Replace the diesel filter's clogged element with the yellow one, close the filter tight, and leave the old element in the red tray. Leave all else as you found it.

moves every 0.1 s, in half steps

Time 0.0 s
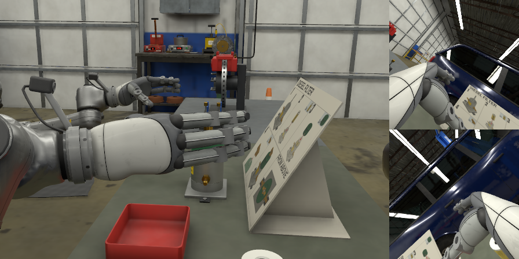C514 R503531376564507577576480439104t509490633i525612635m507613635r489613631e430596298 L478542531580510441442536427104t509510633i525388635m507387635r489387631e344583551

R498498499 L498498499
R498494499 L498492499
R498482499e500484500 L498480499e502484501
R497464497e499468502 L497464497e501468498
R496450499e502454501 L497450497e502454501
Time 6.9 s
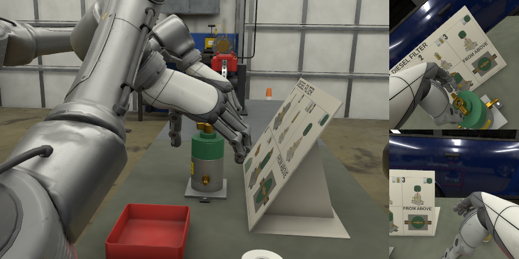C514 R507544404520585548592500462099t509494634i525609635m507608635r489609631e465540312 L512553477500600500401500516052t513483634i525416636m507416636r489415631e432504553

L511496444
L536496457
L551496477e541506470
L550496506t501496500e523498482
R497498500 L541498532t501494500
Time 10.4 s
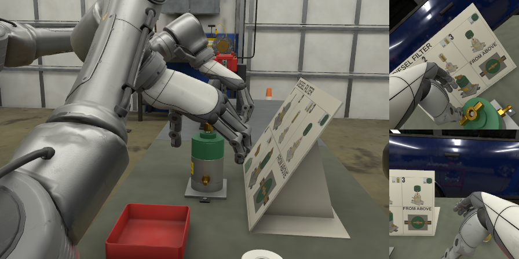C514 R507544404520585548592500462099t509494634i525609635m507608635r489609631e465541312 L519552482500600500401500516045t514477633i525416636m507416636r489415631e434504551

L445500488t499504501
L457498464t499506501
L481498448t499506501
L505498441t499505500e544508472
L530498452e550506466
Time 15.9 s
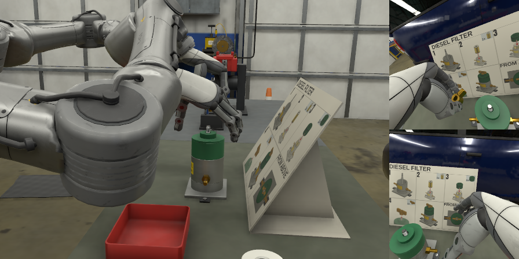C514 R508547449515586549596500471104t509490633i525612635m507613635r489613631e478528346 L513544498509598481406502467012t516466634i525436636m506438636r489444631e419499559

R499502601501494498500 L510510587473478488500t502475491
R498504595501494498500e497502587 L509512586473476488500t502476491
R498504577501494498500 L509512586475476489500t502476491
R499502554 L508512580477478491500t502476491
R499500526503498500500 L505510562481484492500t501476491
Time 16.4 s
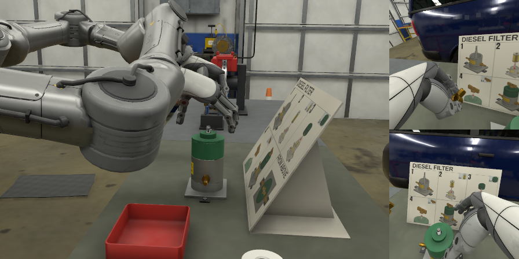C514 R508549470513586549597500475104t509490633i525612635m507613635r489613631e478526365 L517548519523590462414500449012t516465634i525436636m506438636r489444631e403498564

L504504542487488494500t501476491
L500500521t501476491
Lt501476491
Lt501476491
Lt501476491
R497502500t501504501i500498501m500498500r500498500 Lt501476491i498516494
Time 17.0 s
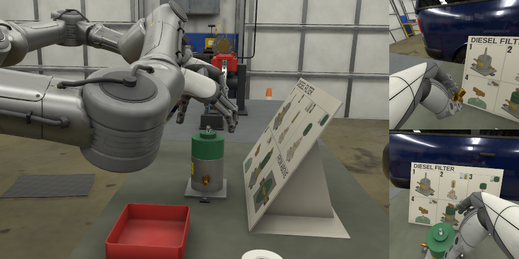C514 R508549470513586550597500475104t509490633i525612635m507613635r489613631e478527366 L517548523526588460416500446012t516465634i525436636m506438636r489444631e400497565

R498518509t501507501i500494501m500495500r500495500e499496507 Lt501476491
R500536518i500495501e500490513 Lt501476492
R504550527t501504500i500499500m500495500r500495500e500484518 Lt501477492
R504556529t501503500m500495500r500495500e501478524 Lt500476491
R504550527t501503500m500495500r500495500e499478526 Lt500476491
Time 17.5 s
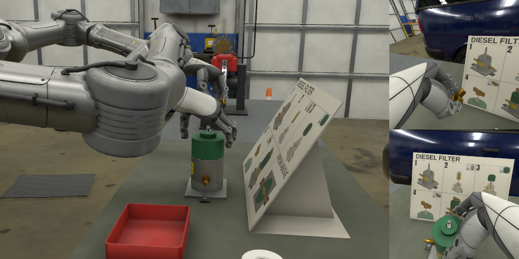C514 R509560476513586550597500475090t510498634i524603637m506605635r489605631e478523370 L517548523526588460416500446012t516465634i525436636m506438636r489444631e400497565

R504538519t501504500i500509498m500495500r500495500e499480523 Lt500476491
R501520508t501504500m500495500r500495500 Lt500476491
Rt501504500m500495500r500495500 Lt500476491
Rt501504500m500495500r500495500 Lt500476491
Rt501504500m500495500r500495500 Lt500477492
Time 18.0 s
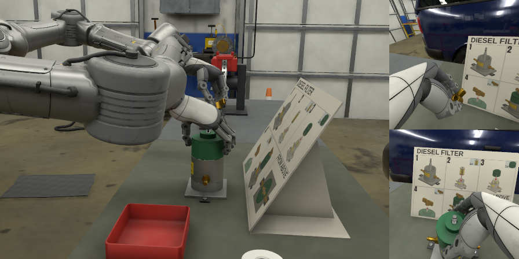C514 R510564478513586550597500475084t511504634i524610636m506598635r489598631e478521372 L517548523526588460416500446012t516465634i525436636m506438636r489444631e400497565

R498498499t501504500m500495500r500495500 Lt500477492
Rt500501500m500499500r500503500 Lt500477492
Rt500511500i500496501m500497499 Lt500476491
Rt501523499i500489502m500494499 Lt500476491
Rt502530497i500486503m500491499 Lt500476491
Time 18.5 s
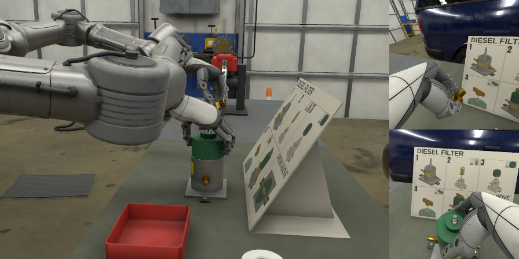C514 R510565478513586550597500475077t512508634i524604637m506598635r489599631e478521372 L517548523526588460416500446012t516465634i525436636m506438636r489444631e400497565

Rt501528497m500490499 Lt500477491
Rt501529496i500490501m500488499r500499500 Lt500477491
Rt501529496 Lt500477491
Rt501529496 Lt500477492
Rt501529496i499491501r500499500 Lt499477492
Rt501530496 Lt499477492
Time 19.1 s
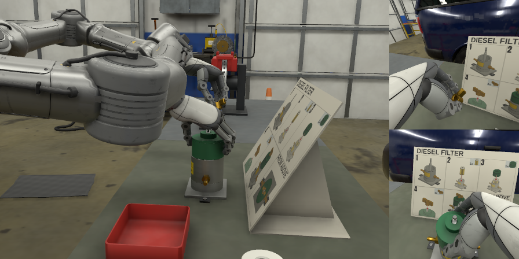C514 R510565478513586550597500475076t512507634i525603638m507597635r489599631e478521372 L517548523526588460416500446012t516465634i525436636m506438636r489444631e400497565

R497496497t501530496 Lt499477492
Rt501530497 Lt499476492
Rt501530497 Lt499476492
Rt501530496 Lt499476492
Rt501530496 Lt499476491
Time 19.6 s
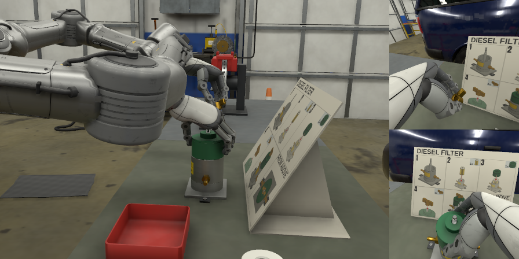C514 R510564478513586550597500475076t511507634i524602638m507596635r489598631e478521372 L517548523526588460416500446012t516465634i525436636m506438636r489444631e400497565

R497486497t501530496i500492501e502484501 Lt499476491
R497464497t501530496e504456501 Lt499476491
R497436497t501530496e505438504 Lt499477491m501509495
R497410497t501530496e503440503 Lt499477491
R485406490t501530496e504448498 Lt499477491
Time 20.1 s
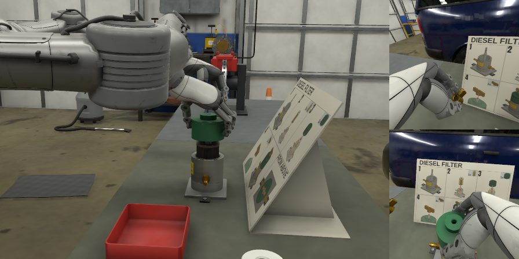C514 R509551478513586550597500475076t512507634i525602638m507597635r489598631e479510372 L517548523526588460416500446012t516466634i525436636m507438636r489444631e400497565

R464416475t501530496 Lt499476491m499509496
R439450461500498500500t501530496 Lt499476491
R421494451500496500500t501530496 Lt499476491
R421538451500496500500t501530496 Lt499477492
R432568456499496502500t501530496 Lt499477492
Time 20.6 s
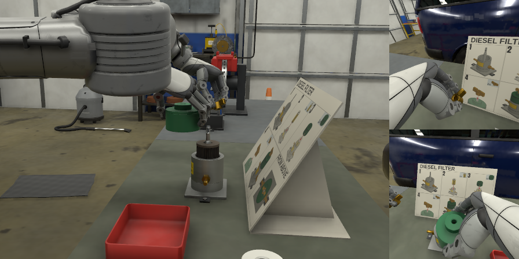C514 R493547468513585551597499477076t512507634i525602638m507596635r489598631e480505365 L517548523526588460416500446012t516465634i525436636m506438636r489444631e400497565

R442584464499496502500t501530496i499493501 Lt499477492
R446592468499496502500t501530496 Lt499477492
R452596470t501530496e496568489 Lt499477492
R461598475499498502500t501530496 Lt499477491
R474594484t501530496 Lt499476491
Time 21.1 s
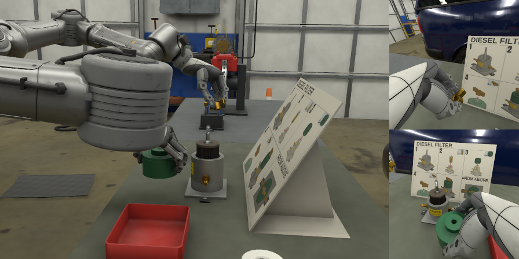C514 R481573461511586551598500480076t512507634i525603638m507597635r489598631e480520360 L517548523526588460416500446012t516465634i525436636m506438636r489444631e400497565

R488586492t501530496 Lt499476491
R495570496t501530496 Lt499477492
R497546497t501530496 Lt499477492
R498524496t501530496 Lt499477492
Rt501530496 Lt499477491
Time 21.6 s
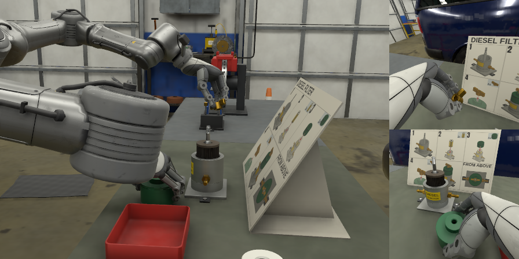C514 R481587461510586550598500480076t512507634i525603638m507597635r489598631e478529360 L517548523526588460416500446012t516465634i525436636m506438636r489444631e400497565

Rt501530496 Lt499477491
Rt501530496 Lt499477491
Rt501530496 Lt499477492
R498498499t500515500i500497501m500495500 Lt499477492i497516493
Rt500501500i500501500m500499500 Lt498477492
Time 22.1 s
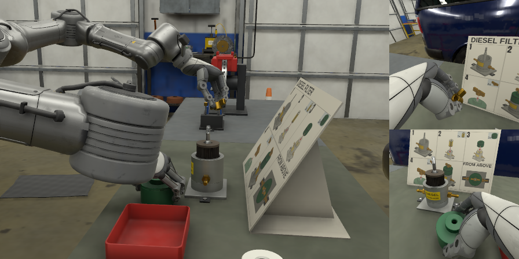C514 R481587461510586550598500480077t511507634i525602638m507597635r489598631e478530360 L517548523526588460416500446012t516466634i525437635m506438636r489444631e400497565

Rt500499500i500501500m500501500r500501500 Lt499477492
Ri500501500 Lt499476491
Rt500499500i500499500m500501500r500502500 Lt499476491i497515494
Rm500501500r500502500 Lt499476491
Rt500498500m500502500r500503500 Lt499476491
Lt498476491
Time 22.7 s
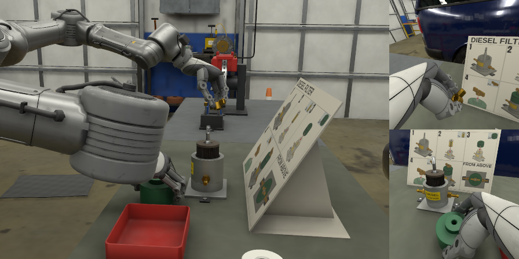C514 R481587461510586550598500480081t511503634i525601638m507599635r489601631e478529360 L517548523526588460416500446012t516466634i524436635m506439636r489444631e400497565

R495490496 Lt498476491
R495474490t500501500 Lt498476491
R497450485i500503499 Lt498476491
R501426480i500504499 Lt498476491
R516414490t500502500e509452484 Lt498476491
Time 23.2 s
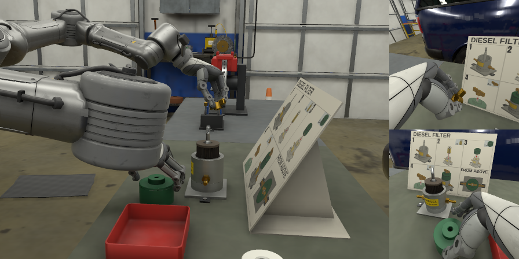C514 R480578458511586551598500480080t511503634i524599638m507600635r489602631e479523358 L517548523526588460416500446012t516466634i524436635m506439636r489444631e400497565

R542418509497502500500t500499500i500509498m500502500 Lt498476491
R563426527494504500500t499496500i501511497 Lt498476491
R574432536493504502500i501511497 Lt498476491
R574436539493504502500t500498500 Lt498476491
R573436538494504500500i500504499 Lt498476491
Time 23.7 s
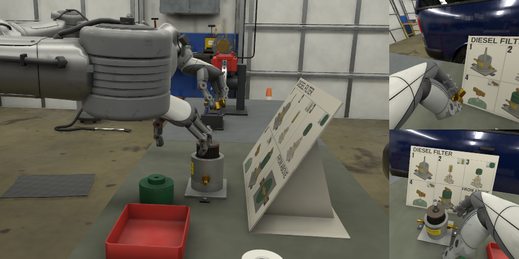C514 R494561464511588546597500477088t510500634i525607637m507602635r489602631e480510362 L517548523526588460416500446012t516466634i524436635m506439636r489444631e400497565

R562444532496502499500 Lt497476491
R549456523498502499500i500501499 Lt497476491
R528472513i500499499 Lt497476491
R510488503i500498500 Lt497476491
R501496498i500498500 Lt497476491
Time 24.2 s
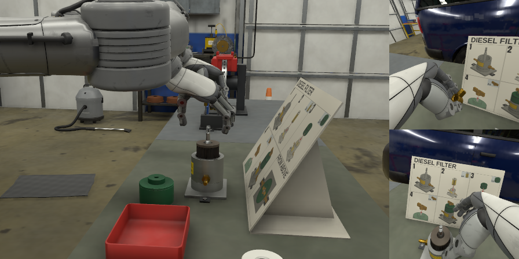C514 R507550470511589543597500476089t510500634i525608635m507602635r489602631e480504367 L517548523526588460416500446012t516466634i524436635m506439636r489444631e400497565

Ri500498500 Lt497476491
Ri500497500 Lt497476491
R500510503t501504500m500496500r500496500 Lt497476491
R501528511t501505500i500496500m500495500r500495500 Lt497476491
R504546519t501505500i500496500m500495500r500495500e497536526 Lt497476491e506506500
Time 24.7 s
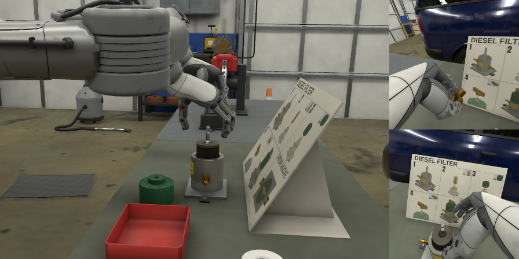C514 R508554472511589544597500475080t511504634i525603636m507598635r489598631e480506369 L517548523526588460416500446012t516466634i524436635m506439636r489444631e400497565

R506558526t501505500i500496500m500495500r500495500e494542532 Lt497476491
R505558525t501505500i500496500m500495500r500495500e493538533 Lt496476491
R503546521500500500500t501505500i500496500m500495500r500495500e493530530 Lt496476491
R502530513t501505500i500496500m500495500r500495500e495524519 Lt496476491
R499512504t501505500i500496500m500495500r500495500 Lt496476491
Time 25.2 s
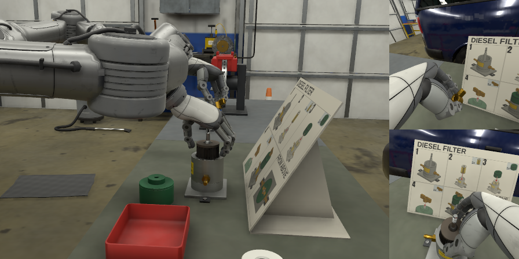C514 R510566478511590543597500475068t512510634i524597636m507592635r489592631e478514375 L518548523526588460416500446012t516466634i524436635m506439636r489444631e400498565

Rt501505500i500496500m500495500r500495500 Lt496476491
Rt501504500i500496500m500495500r500495500 Lt496476491
Rt501504500i500496500m500495500r500495500 Lt496476491
Rt501503500i500495500m500495500r500495500 Lt496476491
Rt501504500i500496500m500495500r500495500 Lt496476491
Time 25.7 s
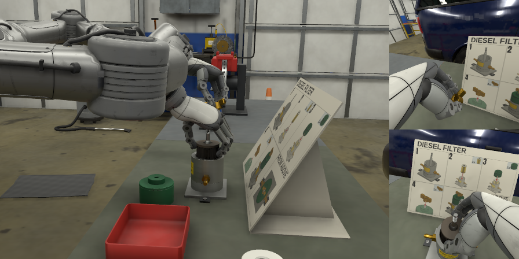C514 R510566478511589543597500475055t513516634i524590636m507584635r489583631e478514375 L517548523526588460416500446012t516466634i524436635m506439636r489444631e400498565

Rt500499500i500495500m499500500r500495500 Lt496476491
Ri500495500r500495500 Lt495476491i499515494
Ri500495500m500501500r500495500 Lt495476491
R498498499i500495500r500495500 Lt495476491
Ri500495500r500495500 Lt495477491
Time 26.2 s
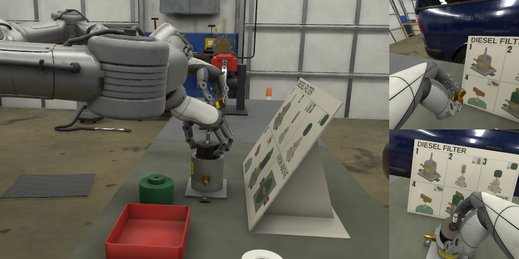C514 R510566478511589543597500475053t513515634i524584636m506585636r489576631e478514375 L517548523526588460416500446012t516466634i526437635m506439636r489444631e400498565

Ri500495500r500495500 Lt495477491
Ri500499500m500499500r500498500 Lt495477491
Rt501510499i500496499m500497499r500504500 Lt495477491
Rt501519498i500492499m500495499r500505500 Lt495477491
Rt502524497i499489498m500494499 Lt495477492
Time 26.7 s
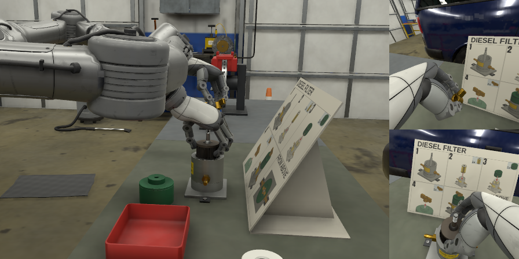C514 R510566478511589543597500475049t513518634i525582636m506584635r489577632e478514375 L517548523526588460416500446012t516466633i526437635m506439636r489444631e400498565

Rt501521497i499488498m500494499r500501500 Lt495477492i497515494
Rt501522496i499485497m500491498r500496499 Lt495477492
Rt501521496i499484497r500496499 Lt495477492
R497486497t501521496 Lt495476491
R497466497t501522496r500498500 Lt495476491
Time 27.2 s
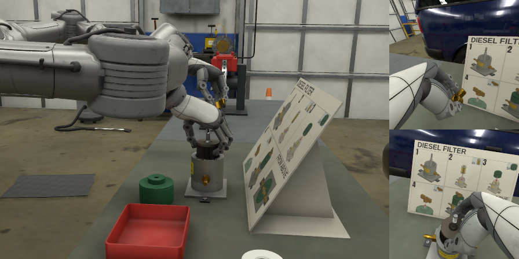C514 R510565478511589543597500475048t513518634i526581636m507583635r489575631e478514375 L518548523526588460416500446012t516466633i526437635m506439636r489444631e400498565

R498438499t501522496 Lt495476491
R498410499t501522496 Lt495477492
R498392496t501522496r500498500 Lt495477492
R497386497t501522496i498486497e497446503 Lt495476492
R495388493t501523495r500499500 Lt495476492
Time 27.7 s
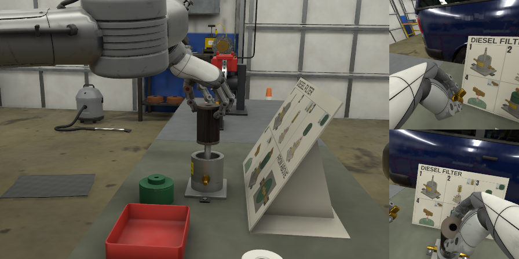C514 R509540478511589543597500475048t513518634i525581636m507583635r489575631e478501375 L517548523526588460416500446012t516466634i526437635m506439636r489444631e400497565

R491396482500502500500t501523495 Lt495476491
R482424459500504500500t501523495 Lt495476491
R467476430500508500500t501523495 Lt495476491
R460518408500510500500t501523496 Lt495477491
R455538399500510500500t501523496 L500496497t495477491
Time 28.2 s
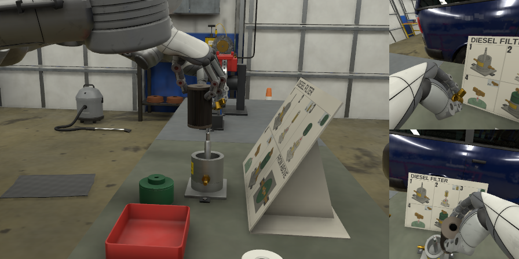C514 R503531463514589543595500470048t513518634i525581636m507583635r489575631e479493365 L517548523526588460416500446012t516466634i526437635m506439636r489444631e400497565

R456540397499510502500t501523496e508530423 Lt495477491
R455540399499510502500t501523495e504530427 Lt495477492
R455540402499510502500t501523495 Lt495477492
R455540402499510502500t501523495 Lt495477492
R455542402499510502500t501523495e493506428 Lt495477492
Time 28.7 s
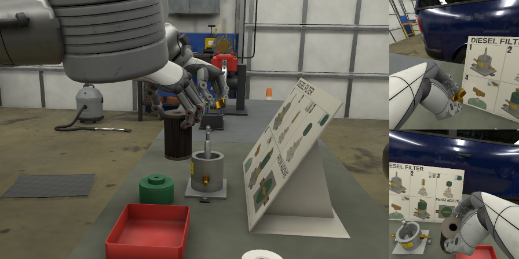C514 R492541437518589542592500461048t513518634i525581635m507583635r489575631e480498344 L518548523526588460416500446012t516466634i526437635m506439636r489444631e400498565

R455542399499510502500t501523495e487492432 Lt495476492
R456544403497510503500t501523495e486498436 Lt495476492
R460550408497510503500t501523496e487516442 Lt495476491
R465556426499508502500t501523496e489508451 Lt495476491
R479554456499504502500t501523496e493500481 Lt495476491
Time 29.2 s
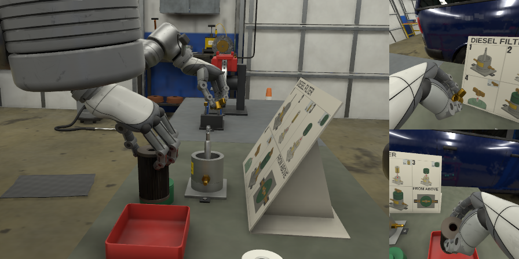C514 R482554415521589541589500454048t513518634i525581635m507583635r489575631e476499328 L518548523526588460416500446012t516466634i526437635m506439636r489444631e400498565

R490542481t501523495 Lt495477491
R494522495t501523495 Lt495477491i497516494
R497506497t501523495 Lt495477492
Rt501523495 Lt495477492
Rt501523495 Lt495477492
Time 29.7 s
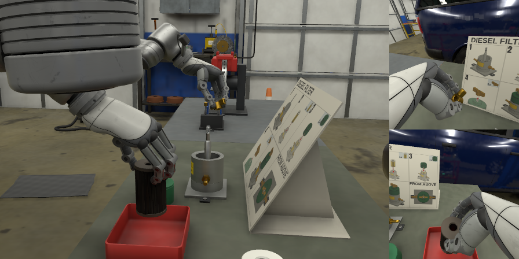C514 R482558414520589540589500454048t513518634i525581635m507583635r489575631e476500327 L518548523526588460416500446012t516466634i526437635m506439635r489444631e400498565

R497508497t501523495 Lt495476491
R498528499t501523496 Lt495476491
R498546499t501523496 Lt495476491
R498556499t501523495 Lt495476491
R497552497t501523495 Lt495476491
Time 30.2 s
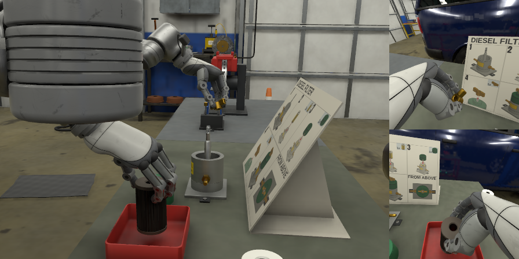C514 R482567415520589540589500454048t513518634i525581635m507583635r489575631e477506328 L518548523526588460416500446012t516466634i526437635m506439635r489444631e400498565

R497538497t501523495 Lt495476491
R497522497t501523495 Lt495476491
Rt501523495 Lt495476491
Rt500523496 Lt495476491
Rt500523496 Lt496476491
Rt500523496 Lt496476491i496516493
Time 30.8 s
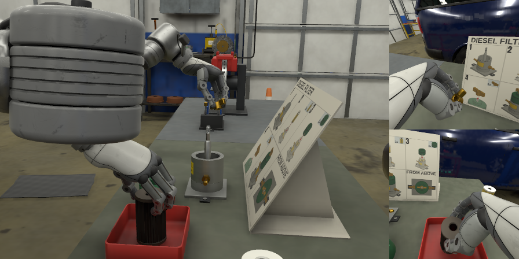C514 R482573414521589540589500454048t513518634i525581635m507583635r489575631e477510328 L518548523526588460416500446012t516466634i526437635m506439635r489444631e400498565

R498500499t500513498i499492499m500496499 Lt496476491
Rt500501500i500499500m500499500r500499500 Lt496476491
Rt500499500i500501500m500501500r500501500 Lt496476491
Lt496476492
Ri500501500m500501500r500502500 Lt495476492i498516494
